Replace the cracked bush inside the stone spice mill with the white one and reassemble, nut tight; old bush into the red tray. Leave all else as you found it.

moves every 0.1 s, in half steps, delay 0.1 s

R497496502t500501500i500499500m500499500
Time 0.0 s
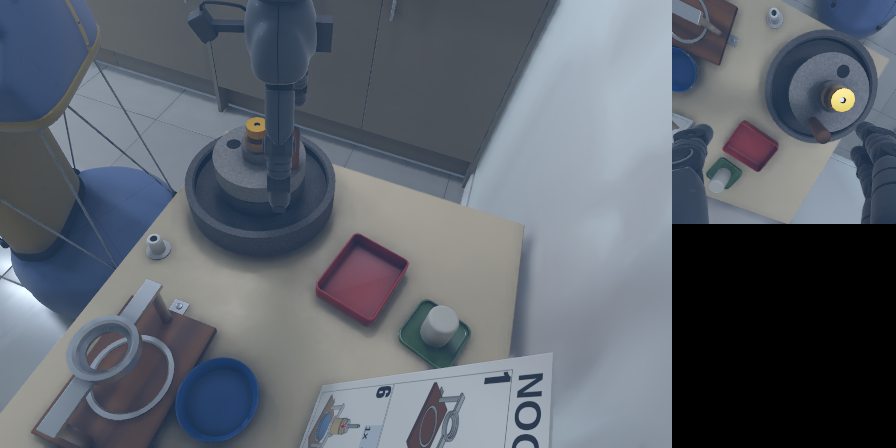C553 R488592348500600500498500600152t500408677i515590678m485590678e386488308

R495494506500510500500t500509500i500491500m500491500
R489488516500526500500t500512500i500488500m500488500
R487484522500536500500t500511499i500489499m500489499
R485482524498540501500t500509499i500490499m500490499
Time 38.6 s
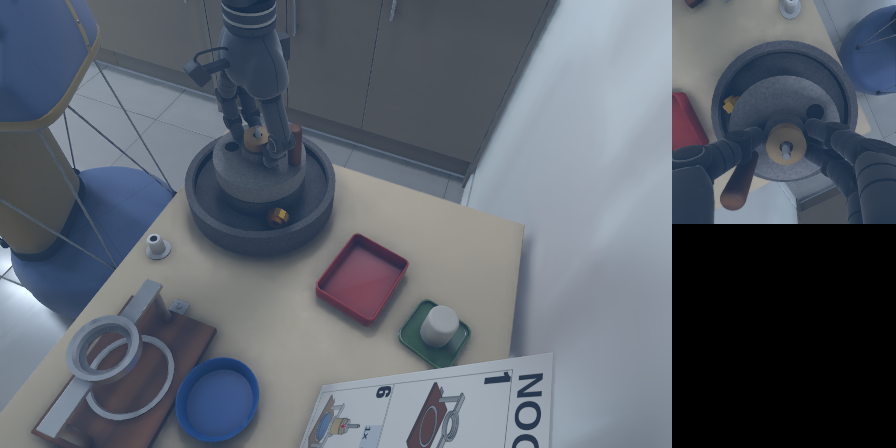C553 R477611366500600500441500581044t500466677i515532679m485533679e389488310

Rt500530489i500477493m500477493
Rm500477493
Rt500529489i500477493m500475492
Rm500475493
Ri500477493
R498492501m500476493
R498478501
R498462501499500498500
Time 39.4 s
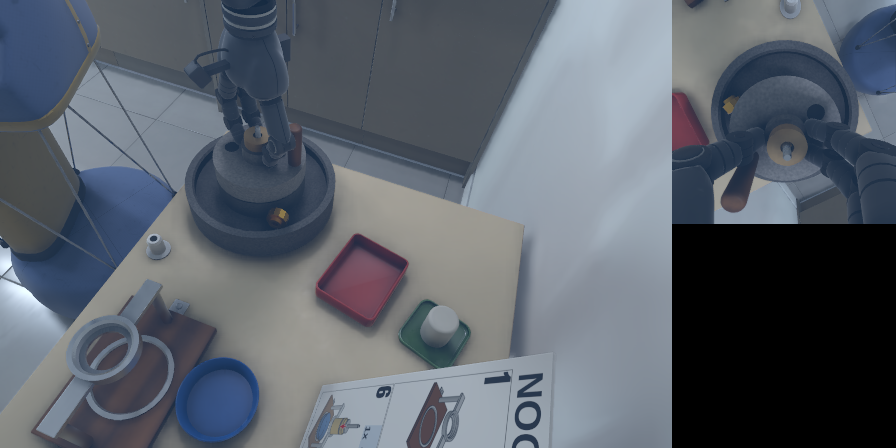C553 R477612366500600500441499581040t500469676i515531677m485532678e389488309

R498442504
R498426504
R498398504e472474513
R500390503e471470517
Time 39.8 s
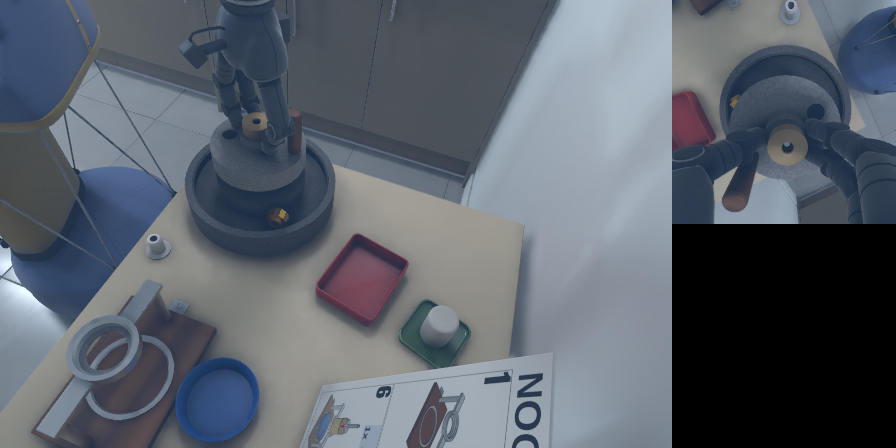C553 R478603366500600500441500581040t500469676i515531677m485532678e385484311

R502404503e477470523
R508430501e491476524
R533458497e518486527
R561480494e544492532
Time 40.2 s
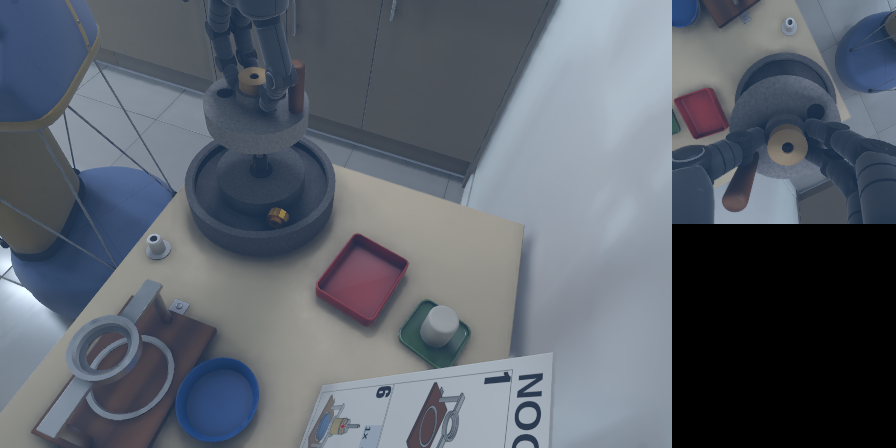C553 R478586366500600500441500581040t500469676i515531678m485532678e380478315

R586502490e568500536
R597518489e579510535
R599528488e586520530
R597532489e591544511
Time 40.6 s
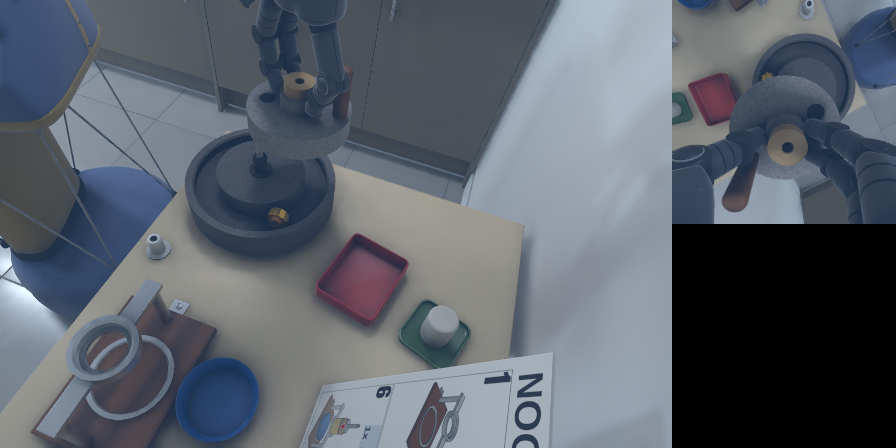C553 R495587364499600500441499581040t500469676i515531678m485532678e393478323

R594538489e592552505
R592544488e588546516
R592548488e587550519
R590550492e588566511
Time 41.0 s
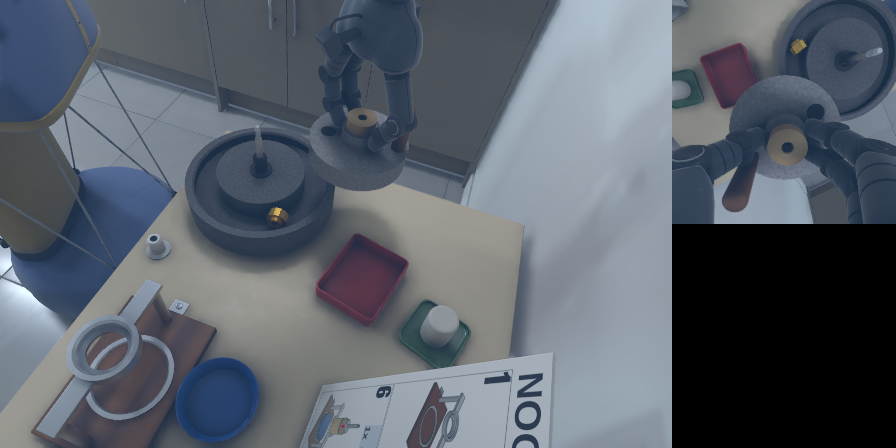C553 R513596361499600500441499581040t500469676i515531678m485532678e412486327

R587558492e585566516
R581564491e581570514
R567572492e572578503
R552576493
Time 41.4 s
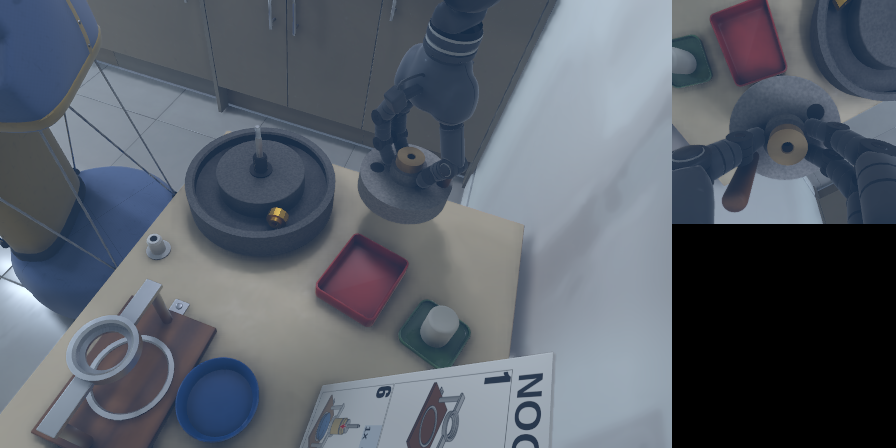C553 R535612359499600500441499581040t500469676i515531678m485532678e430499331

R529566495
R508546501
R495526504
R494510502
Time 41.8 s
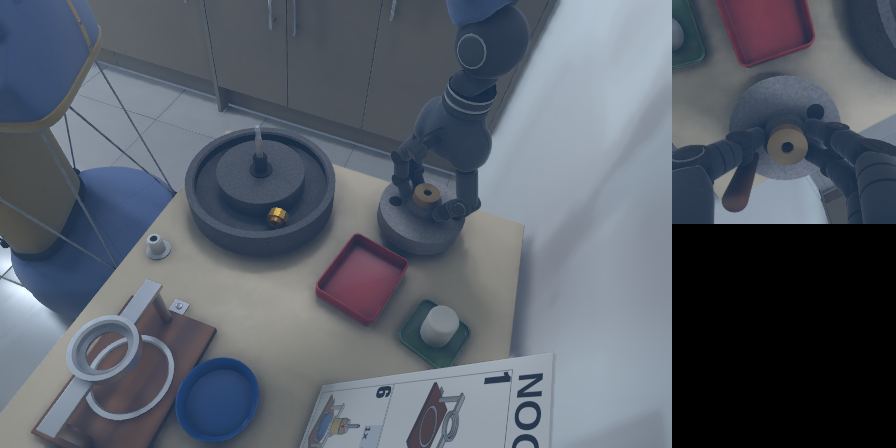C553 R543629357499600500441500581040t500469676i515531678m485532678e438510330

hold
R498494501
hold
hold
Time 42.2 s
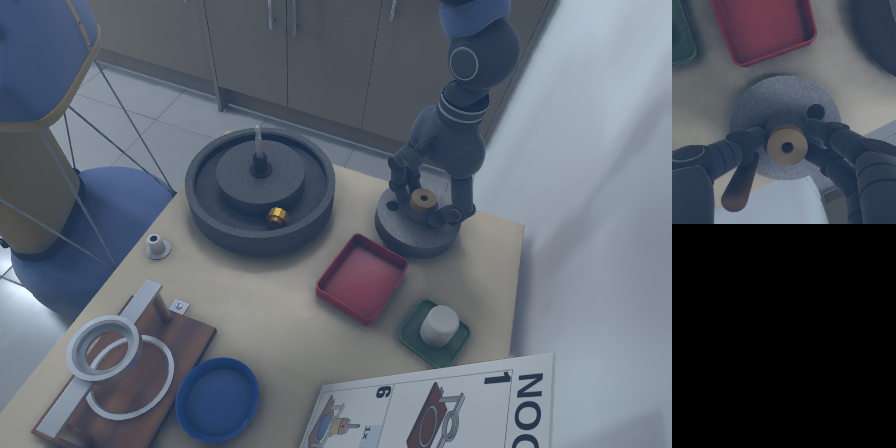C553 R542631357500600500441500581040t500469676i515531678m485532678e439511329

R498502501t500516495i500487497m500486497
R498504501t500502500i500499500m500499500
Rt500499500i500501500m500501500
Rt500498500i500503500m500503500
Rt500497500i500503500m500503500
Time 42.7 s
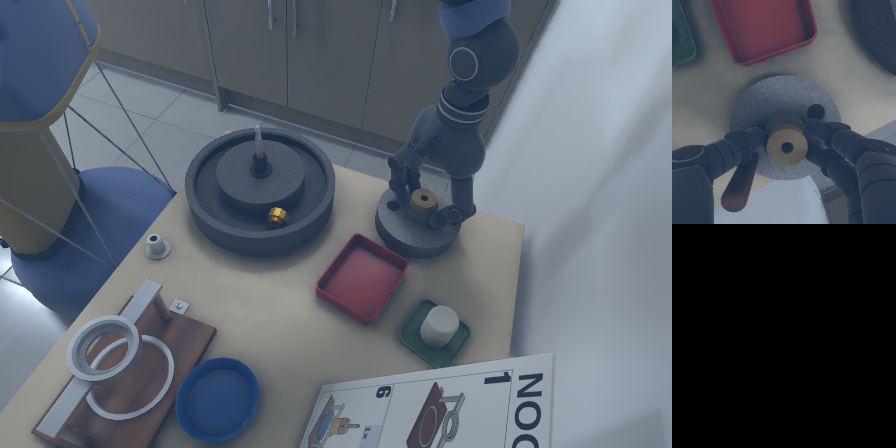C553 R543631357500600500441500581044t500467676i515533678m485534678e439512329

R497498502t500493500i500506500m500506500
R497480502t500493500i500507500m500506500
R497460502i500505500
R497446502i500502500m500502500
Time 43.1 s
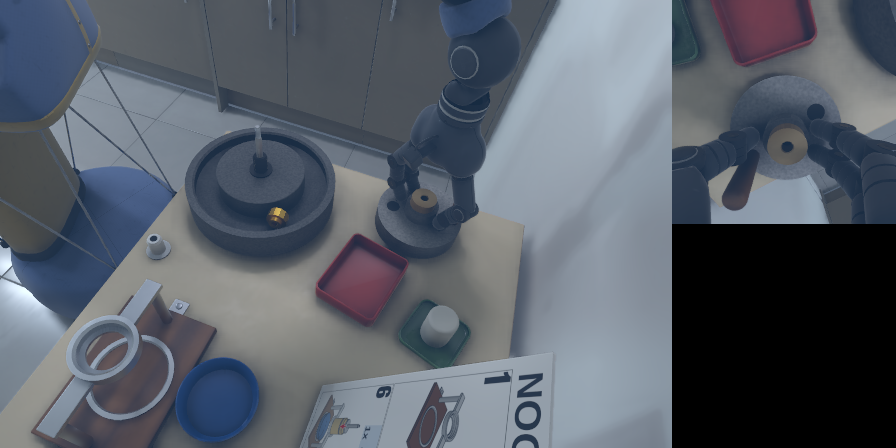C553 R543629357500600500441500581056t500460676i515539678m485539678e439511330

R497442502t500499501
R496442501497490502500e499484516
R489444498495480504500t500503500i500496500m500496500e504490515
R479448499494470505500t500505500m500495500e499490508
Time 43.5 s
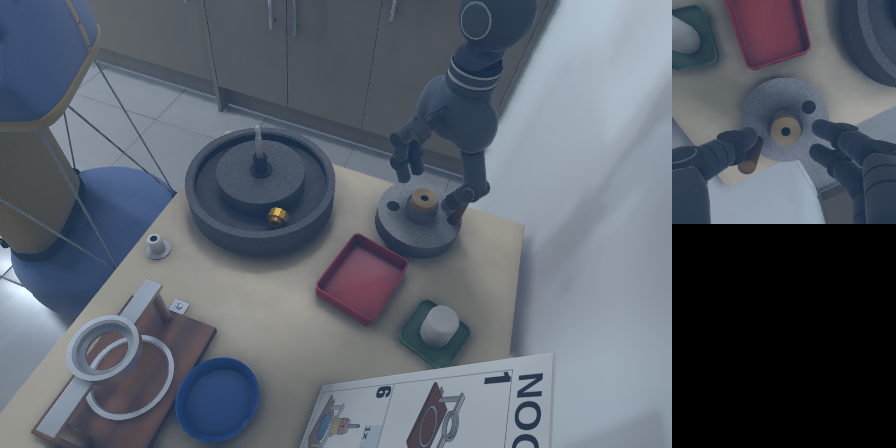C553 R542618357500600499437501578059t500459677i515540678m485540678e436506332

R468452497492466506500t500505500i500495500m500495500e492486506
R458462494492464506500t500505500i500495500m500495500e486480505
R451470492492464506500t500505500i500495500m500495500e481474505
R446478491492464506500i500496500m500495500e478472501
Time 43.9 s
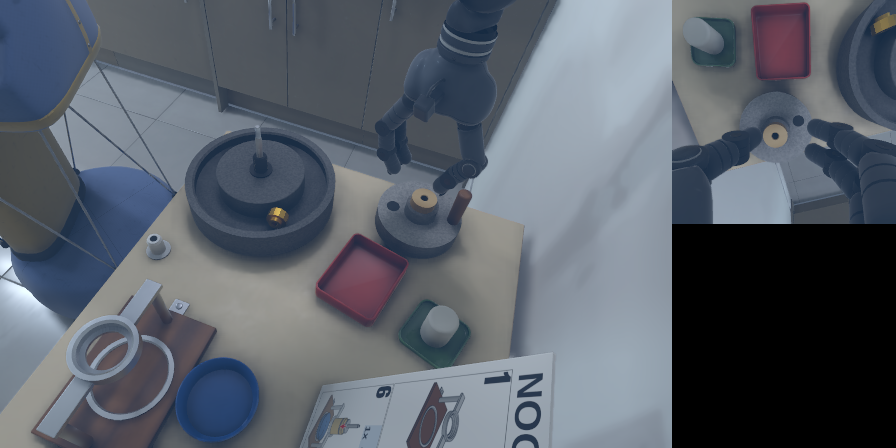C553 R536610356497600494422502562049t500464677i515535678m485535678e433501332

R444482492492462506500t500506499i500496500m500495499e477474500
R444488492493464508500t500501500i500498500m500498500
R444490492493464508500
R444494492492464506500
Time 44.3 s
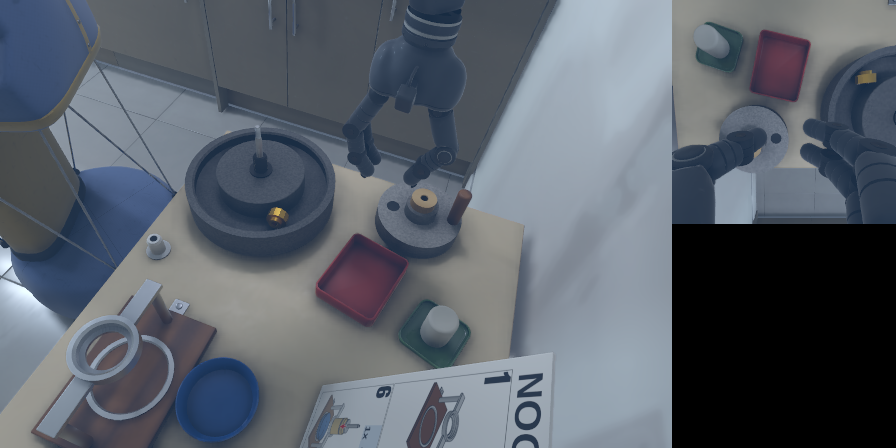C553 R523607353496599487407501536038t500469676i515530678m485530678e426495331

R443496491492464506500
R443498491492464506500
R443500491492464506500
R444502492492464506500e474490485
